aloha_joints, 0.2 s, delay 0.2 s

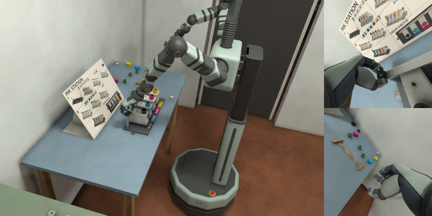R joints 169 62 4 125 40 8 -46, 450 -357 1012, 0 -1 -100, 100 0 0, 30, tips 12 18 104, 18 60 105, 3 61 105, -11 61 102. L joints 141 31 -1 118 20 20 -6, 490 360 938, 0 1 -100, -92 -39 0, 21, tips 13 -22 104, 20 -56 105, 5 -56 105, -8 -35 48. Torso joints 757. Base. Camera 38 1474 1864, 18 -78 -59, -96 -28 7
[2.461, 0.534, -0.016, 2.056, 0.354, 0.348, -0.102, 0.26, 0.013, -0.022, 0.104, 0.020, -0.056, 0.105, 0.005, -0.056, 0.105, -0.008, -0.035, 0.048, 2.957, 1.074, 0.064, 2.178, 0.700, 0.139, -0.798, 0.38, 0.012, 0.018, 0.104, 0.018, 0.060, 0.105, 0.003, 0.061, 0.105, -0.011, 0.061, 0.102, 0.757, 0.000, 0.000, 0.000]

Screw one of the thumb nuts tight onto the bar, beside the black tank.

[2.496, 0.730, -0.210, 1.862, -0.177, -0.124, -1.100, 0.07, 0.013, -0.036, 0.101, 0.019, -0.047, 0.103, 0.005, -0.050, 0.103, -0.008, -0.035, 0.047, 2.953, 1.073, 0.065, 2.175, 0.699, 0.139, -0.798, 0.38, 0.013, 0.017, 0.104, 0.018, 0.060, 0.105, 0.003, 0.060, 0.105, -0.011, 0.061, 0.102, 0.757, 0.000, 0.000, 0.000]
